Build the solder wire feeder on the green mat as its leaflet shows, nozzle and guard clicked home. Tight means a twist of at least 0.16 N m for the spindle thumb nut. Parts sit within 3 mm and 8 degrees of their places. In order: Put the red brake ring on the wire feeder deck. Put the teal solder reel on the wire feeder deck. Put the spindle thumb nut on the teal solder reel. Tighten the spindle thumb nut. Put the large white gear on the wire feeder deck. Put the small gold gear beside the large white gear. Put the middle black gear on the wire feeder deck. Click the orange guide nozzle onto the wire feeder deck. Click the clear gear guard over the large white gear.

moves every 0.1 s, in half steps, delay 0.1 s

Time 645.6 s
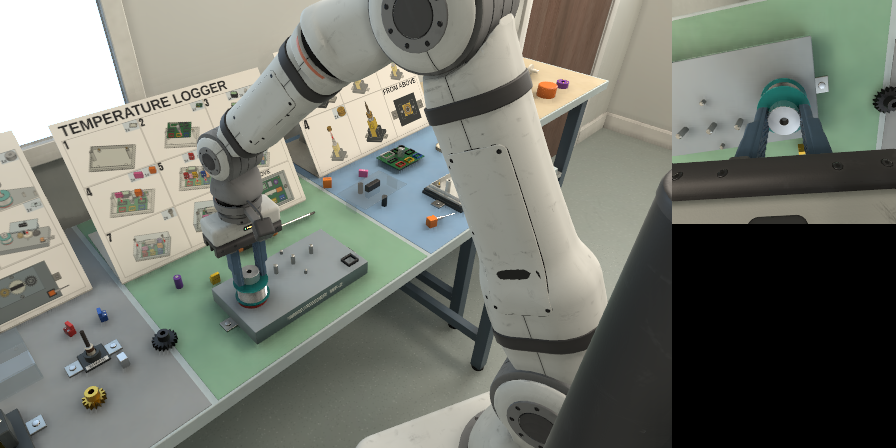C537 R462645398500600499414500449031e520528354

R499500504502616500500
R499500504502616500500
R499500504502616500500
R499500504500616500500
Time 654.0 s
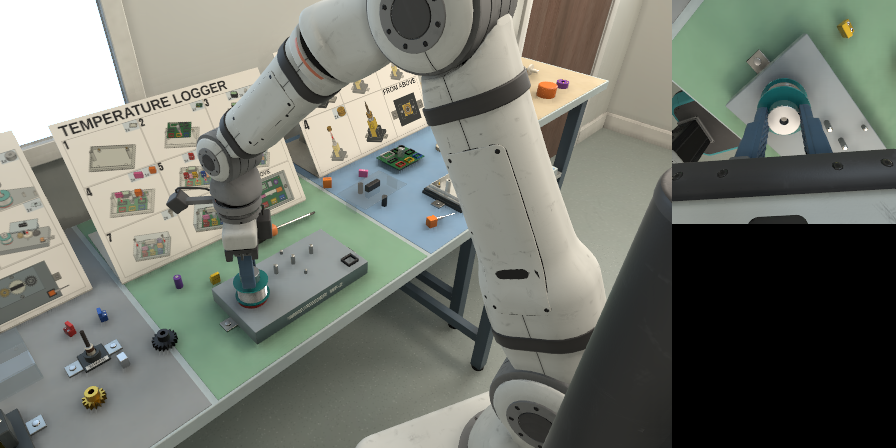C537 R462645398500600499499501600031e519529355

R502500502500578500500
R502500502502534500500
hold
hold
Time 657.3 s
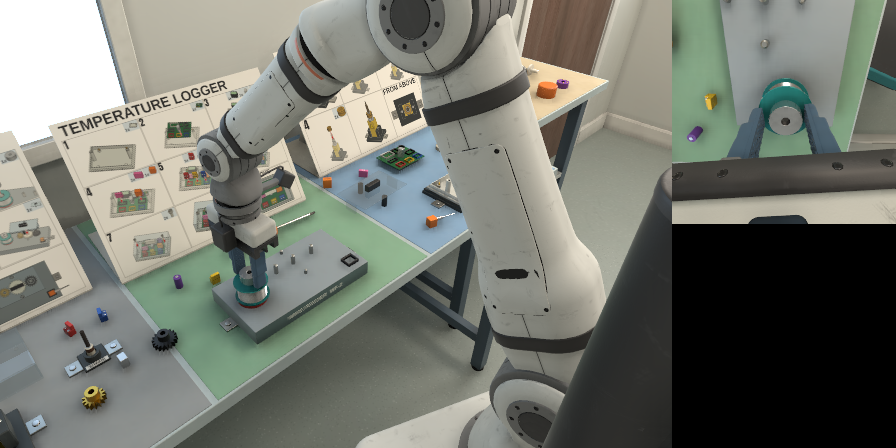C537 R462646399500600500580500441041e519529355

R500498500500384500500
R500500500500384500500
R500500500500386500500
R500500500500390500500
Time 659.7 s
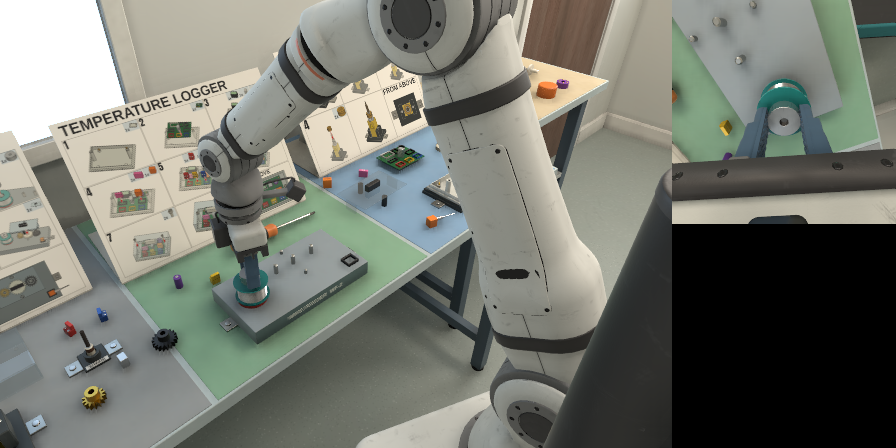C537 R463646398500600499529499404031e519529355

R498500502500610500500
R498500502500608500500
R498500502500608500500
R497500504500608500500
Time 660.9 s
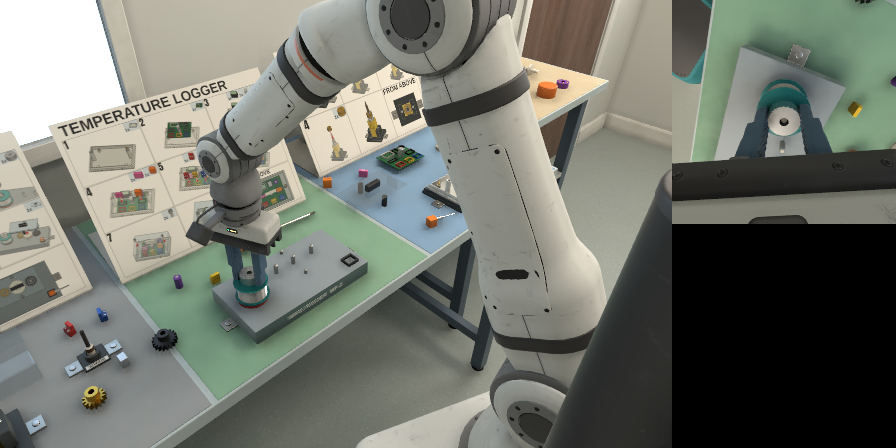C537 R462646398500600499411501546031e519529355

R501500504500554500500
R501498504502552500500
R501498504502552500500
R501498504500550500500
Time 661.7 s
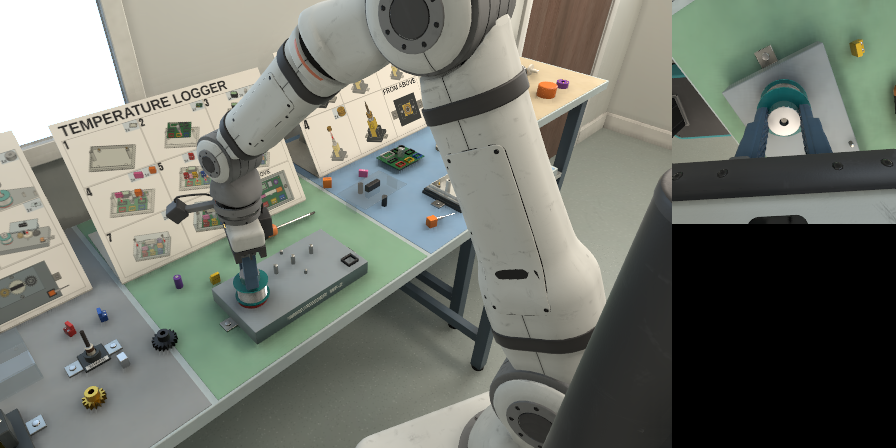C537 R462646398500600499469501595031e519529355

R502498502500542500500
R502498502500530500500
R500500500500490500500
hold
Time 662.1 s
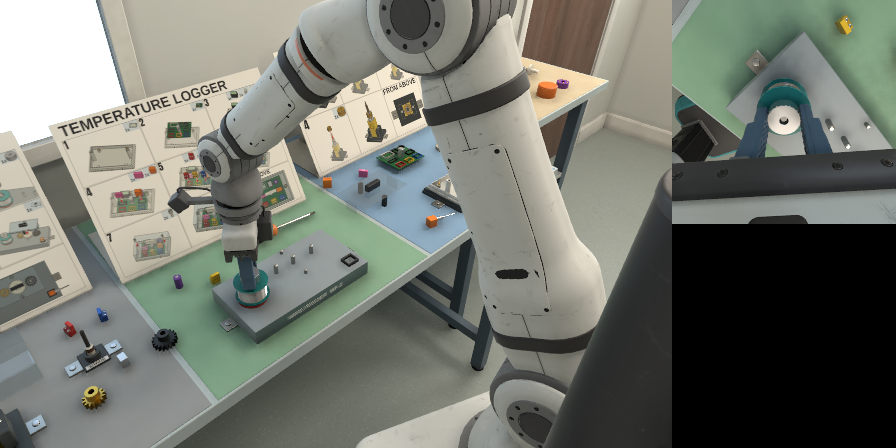C537 R462646398500600499492501600031e519529355

hold
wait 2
R498500500500498500513
hold
hold
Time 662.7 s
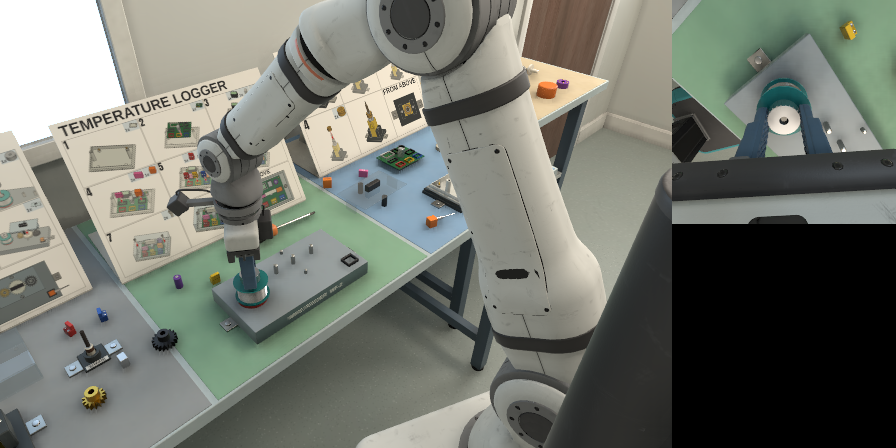C537 R462646398500600499485501599033e519529355

hold
hold
hold
R502474500
R507452507500502502490
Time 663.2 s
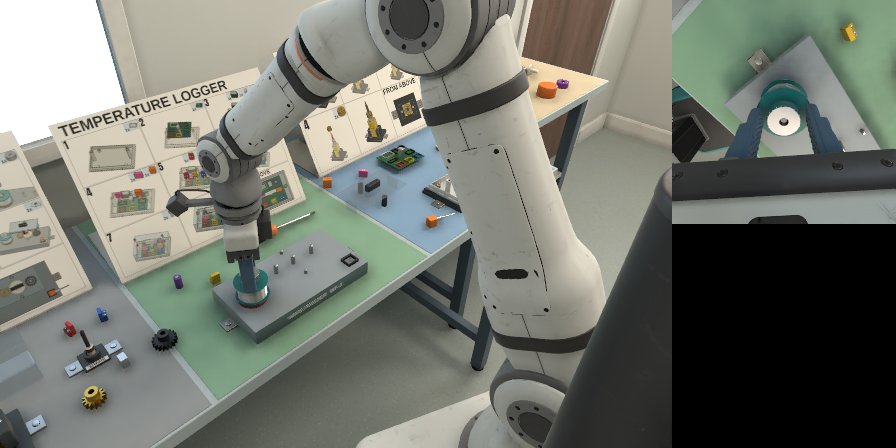C537 R462646398500600499484501599044e519529355

R530448533499506504500
R554462562499512506500
R570480585499518508500
R577494592499522510500
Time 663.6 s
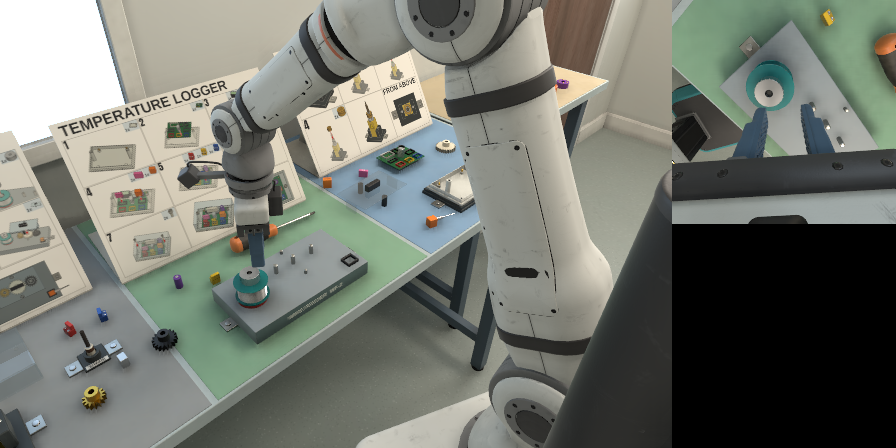C537 R468637405498600499488501599034e526526354

R579504596501524510500
R579508596500526512500
R579508596502528512500
R581508599504530513500
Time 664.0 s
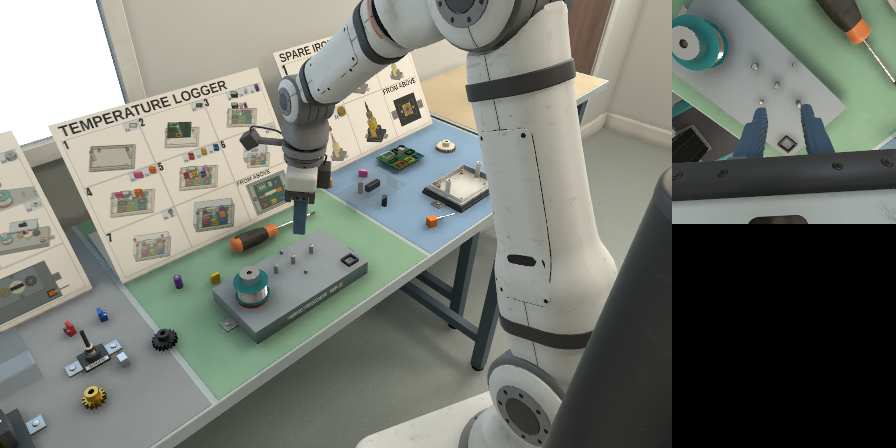C537 R484637424489599499505501600034e533526361

R581508599504532515500
R581508599504534515500
R579508598506534515500
R579508598508534515500
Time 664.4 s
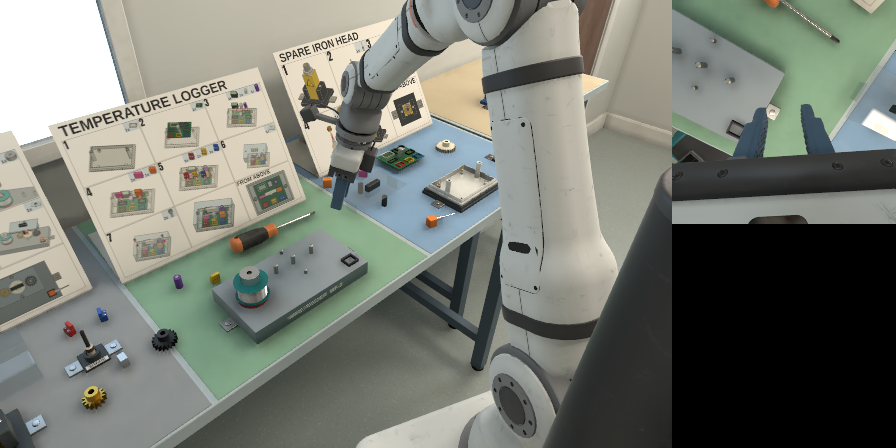C537 R501638445479598505528501596034e540529370

R581506599508534515500
R581506599508536513500
R581508599510536514500
R581508599512536514500
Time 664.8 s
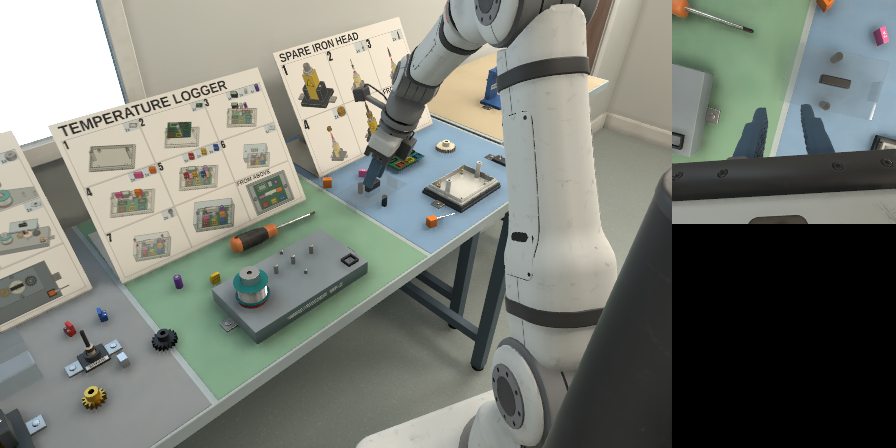C537 R518640465471594516551501586034e547533380

R582506601512534512500
R580504601512534512500
R580506601513532510500
R582506601513532510500
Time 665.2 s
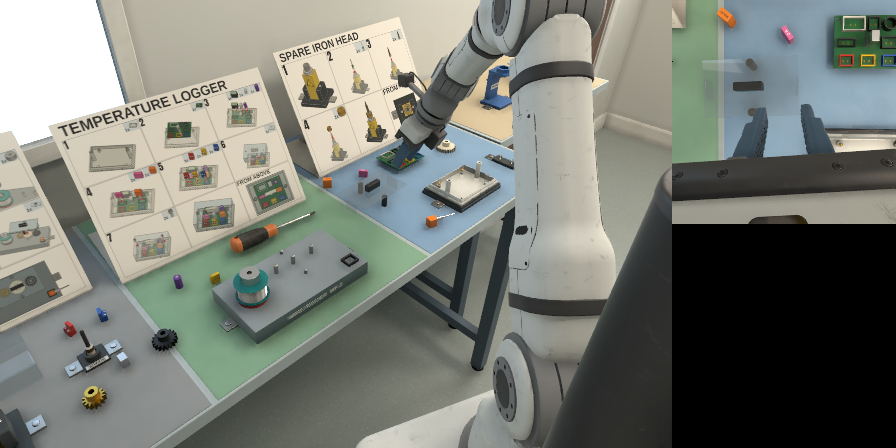C537 R535641486468590531571501571034e554539389

R582506601513530508500
R583506599511530508500
R583506599511526506500
R581508599511524506500
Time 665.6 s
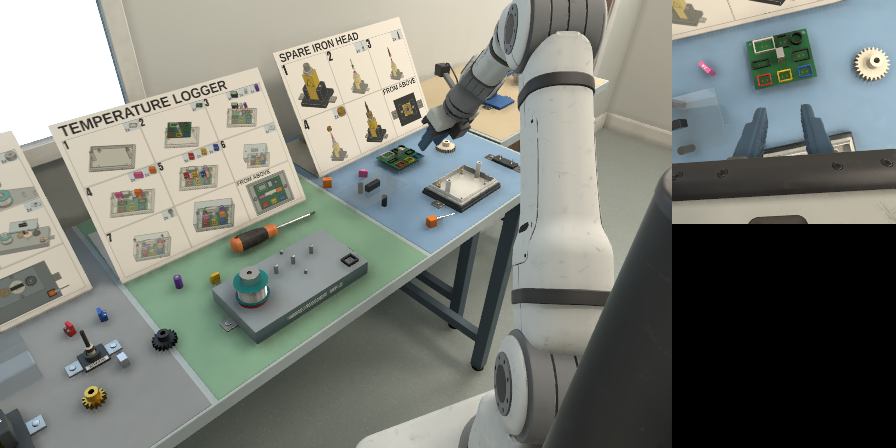C537 R552643507471585545584501554034e562549399

R571512595512522504500
R558516585510518503500
R539522568506512501500
R521524550504506501500
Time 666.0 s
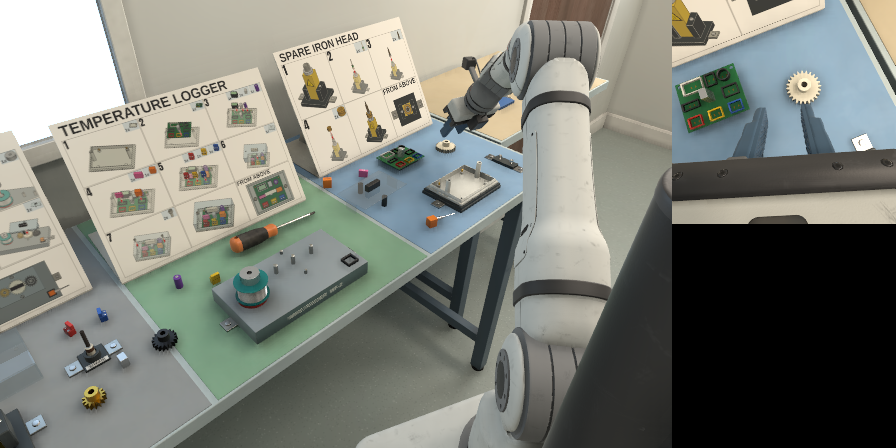C537 R568645526476580554592500540034e568562410

R506514527
R499504508502502500500
R498498500
hold
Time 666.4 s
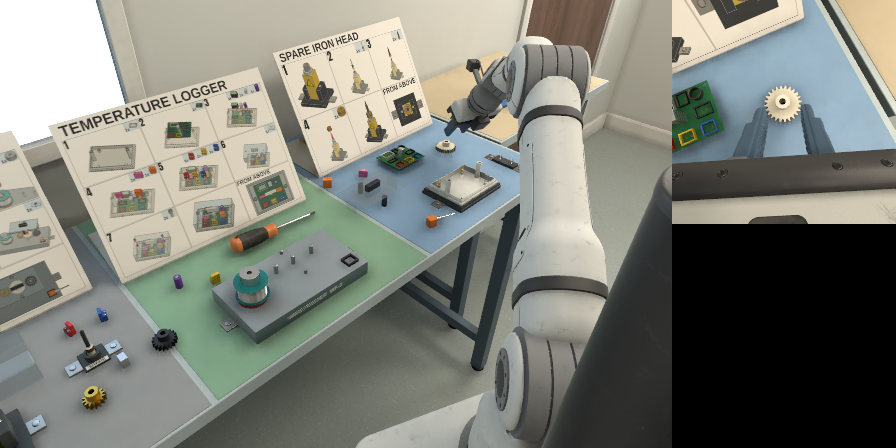C537 R571649533477579556593500537034e570570414

R498502502
R492518511
R487536520
R484548528
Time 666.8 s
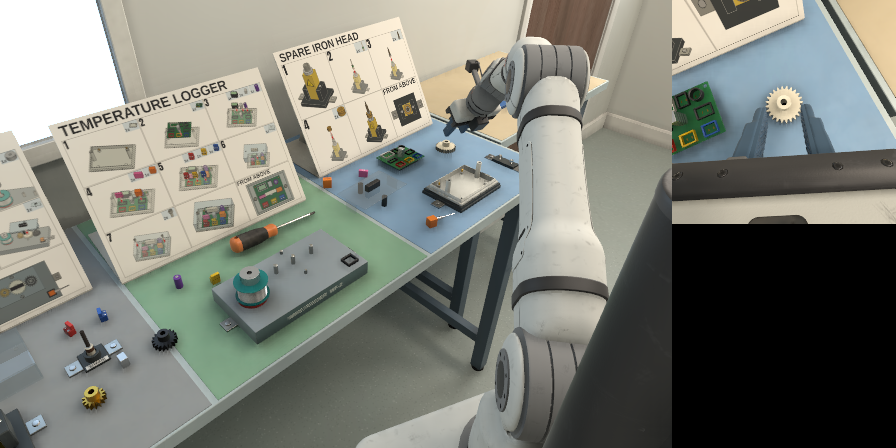C537 R570650534478579557593500537034e569571415

R486542528
R489530521
R494520513
hold
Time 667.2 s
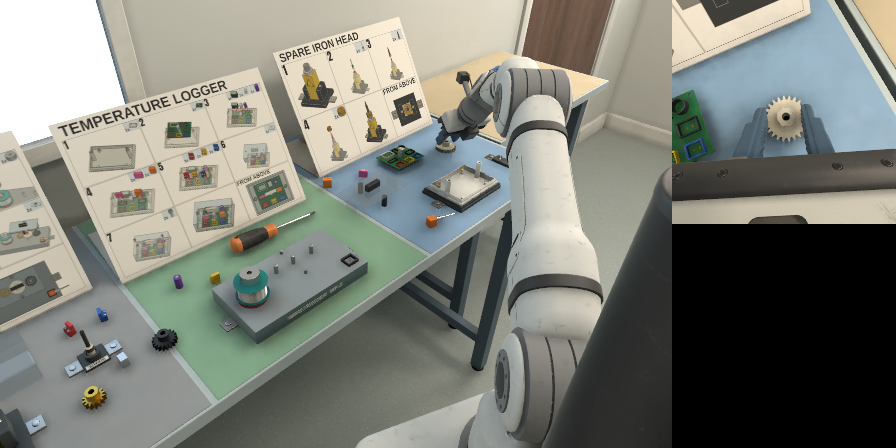C537 R568659539477580556593500537034e568580419

R500502502
hold
R500500500500500500466
hold
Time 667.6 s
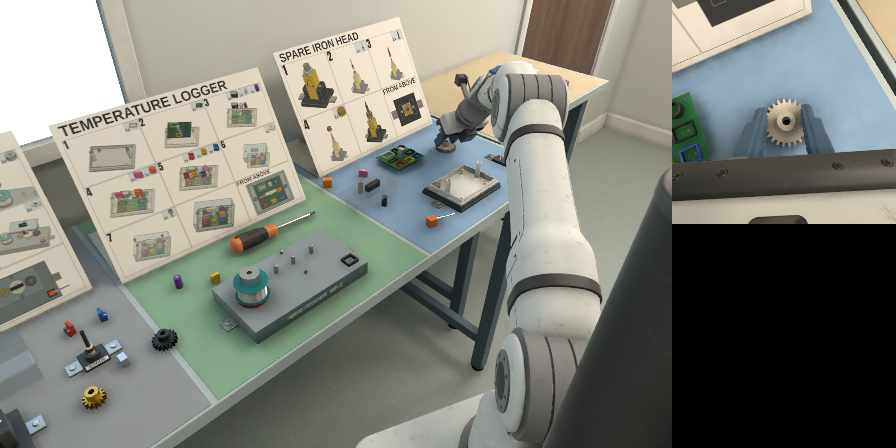C537 R567660540478579557593500537034e568582420

R500498500
hold
hold
hold
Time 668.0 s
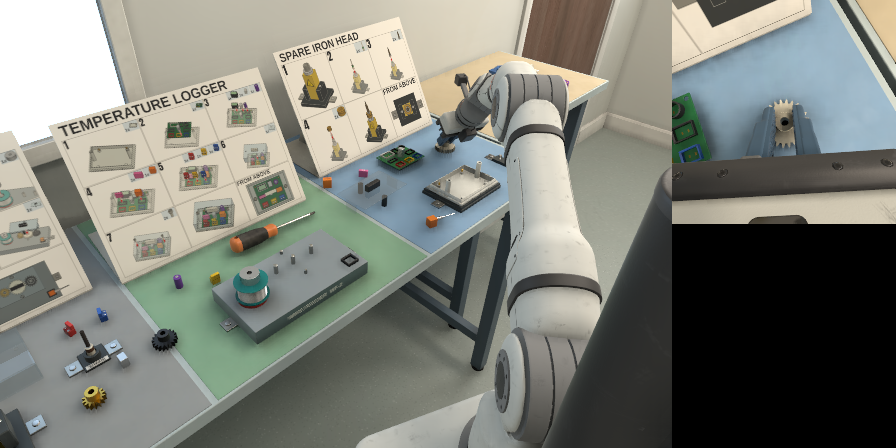C537 R567660540478579556593500537017e568582420

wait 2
R500472500
R499444496
R485418478502494500500
R468416457500490500500
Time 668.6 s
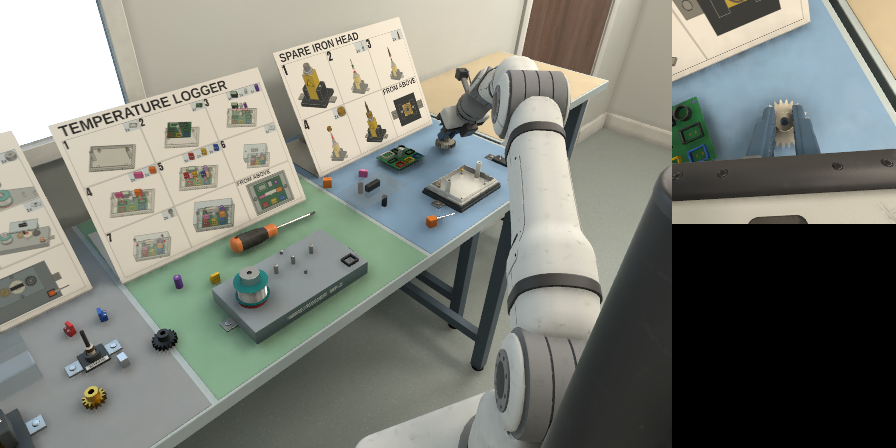C537 R567654540478579557593500537017e568579419

R446432429500486500500
R429460407498482500500
R419482393498480500500
R417492391498478500500
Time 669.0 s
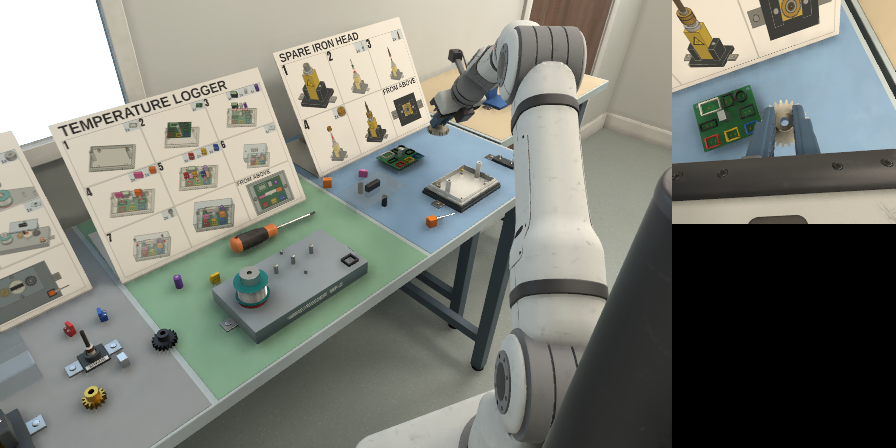C537 R557641526472579555589500545017e564560409

R417498391500476500500
R417498391500474500500
R417498391498472500500
R417498389498472500500
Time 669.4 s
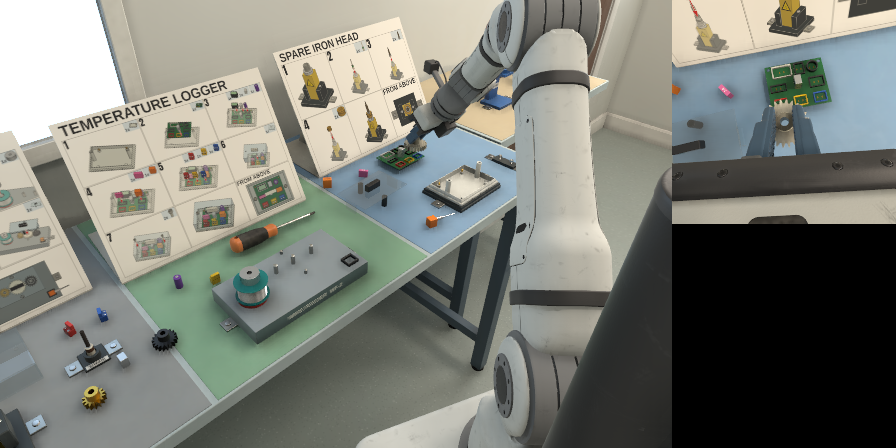C537 R539640504464579550581499559017e558545396

R415498391498472502500
R417498391498472502500
R417498391498470500500
R417498389500470500500
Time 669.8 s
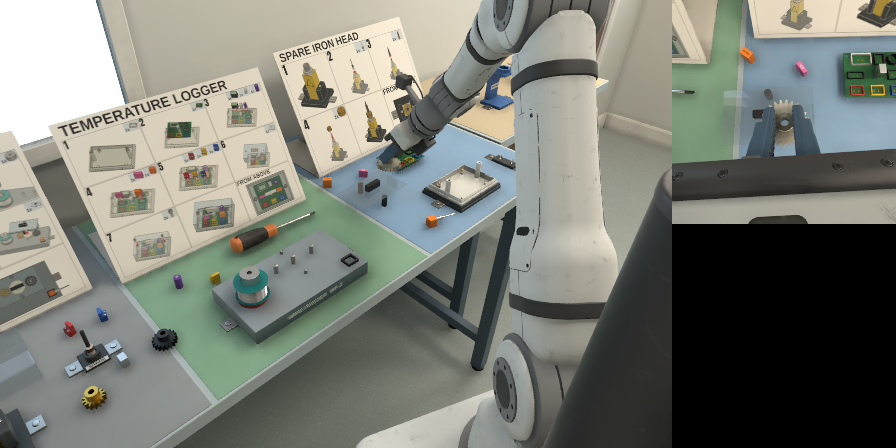C537 R522639481455579542568500574017e552535384

R415498389500472500500
R417498389498474502500
R417498389498474502500
R417498389498474500500
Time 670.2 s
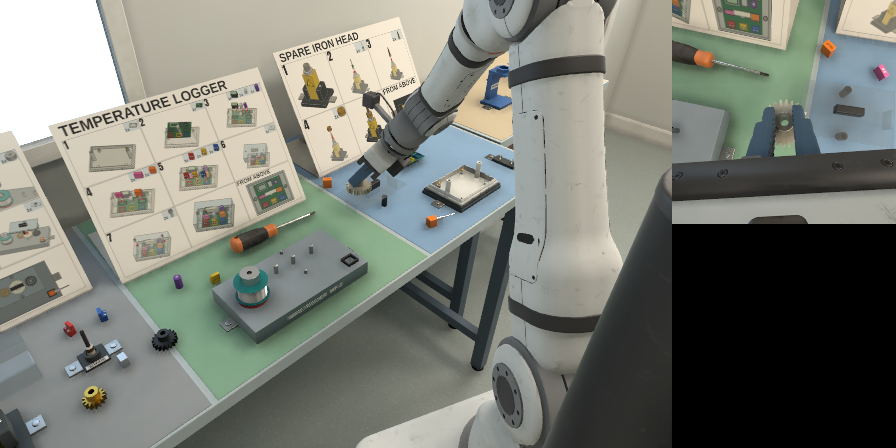C537 R505639458448579532552499585017e547529372

R417498391500476500500
R419498391500480502500
R424500398498482502500
R432504411498486500500
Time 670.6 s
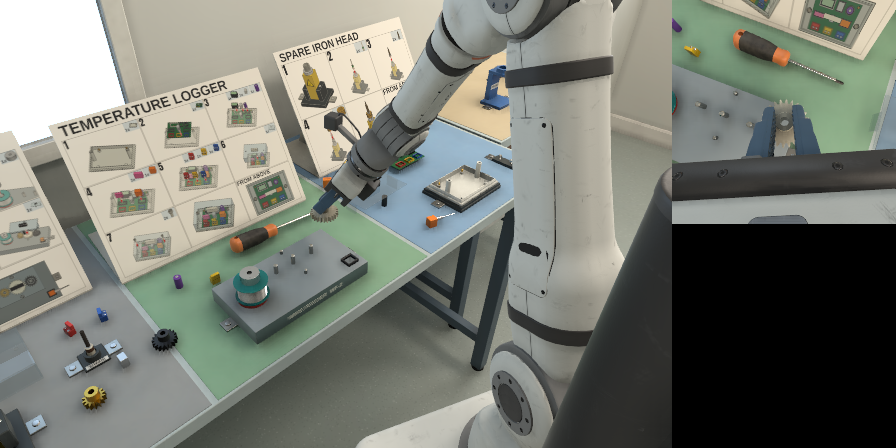C537 R488638436444579523537499593017e543525361

R449514434500490500500
R468520457500494502500
R485522480
R495522493
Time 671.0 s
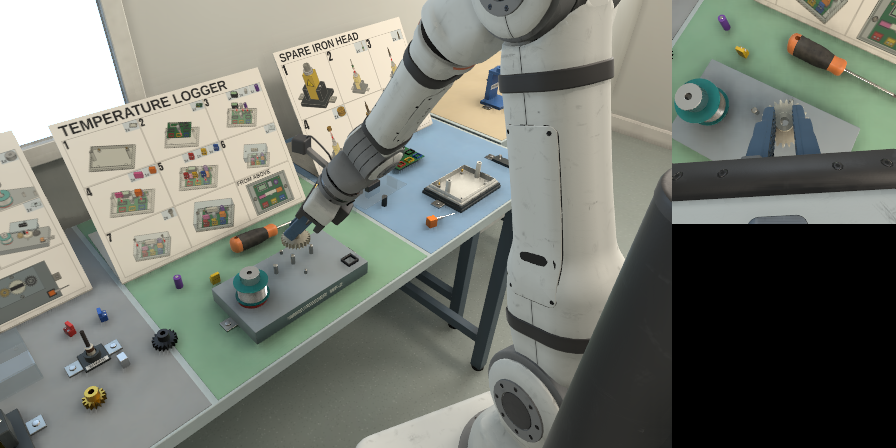C537 R477641421442579519530500595017e540524357

R500514500
hold
R500500500
hold
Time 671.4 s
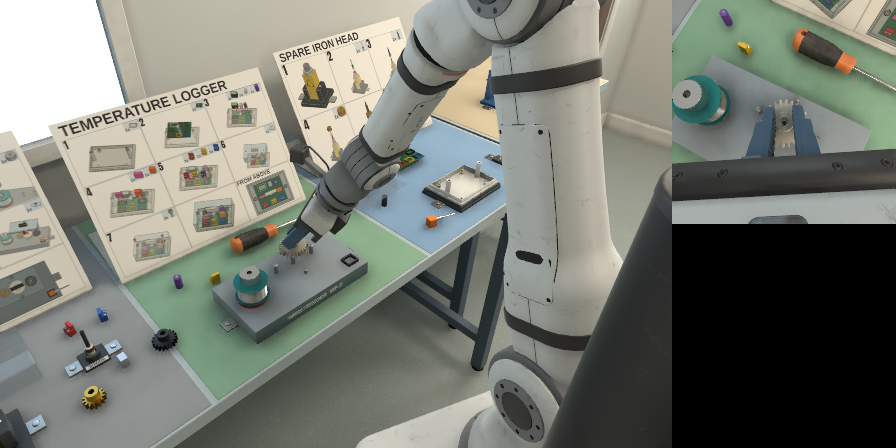C537 R476644420442579518530500595017e538524359

hold
R498504500
R498508500
R496510499
R498510500
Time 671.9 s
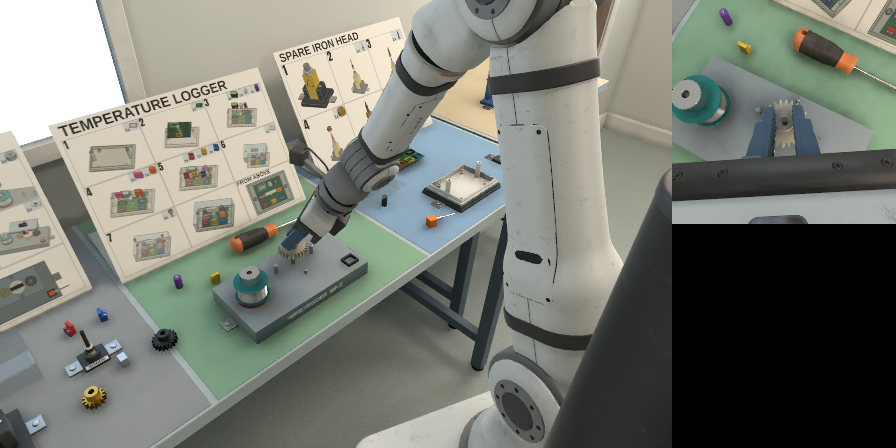C537 R476645420442579518530500595017e538525359

R498512500
R500512500
R500512500
R500510500
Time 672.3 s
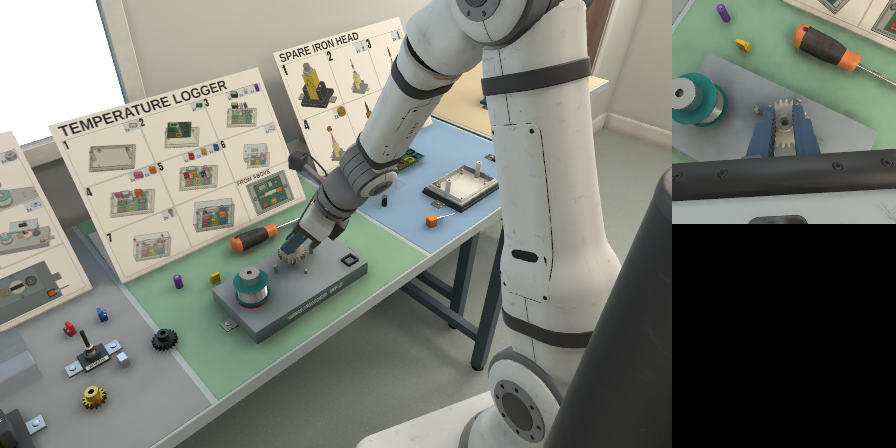C537 R476647420442579518530500595017e537526361

R500510500
R500512498
R500512498
R500512500
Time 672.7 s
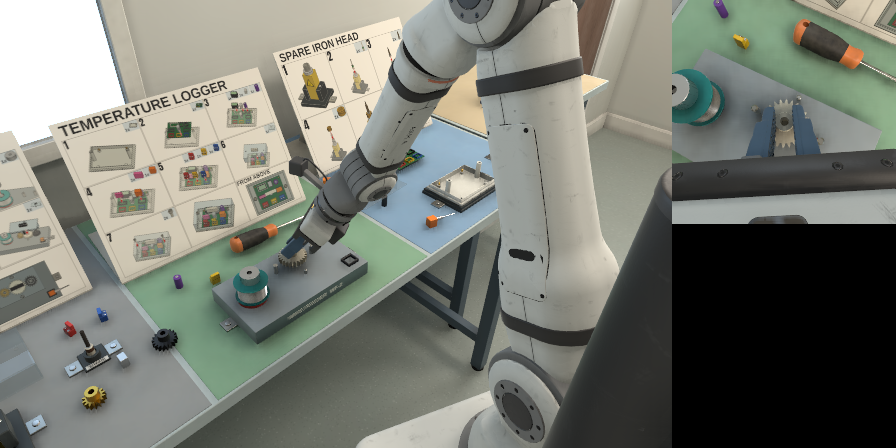C537 R476649420442579518530500595017e536527363

R500512500
R500510500
hold
hold
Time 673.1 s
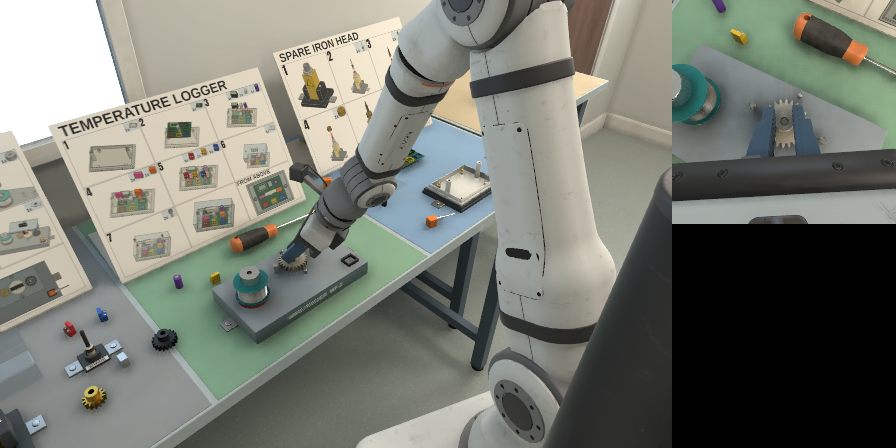C537 R476652420442579518530500595017e534528365

hold
R500500500500500500513
hold
hold
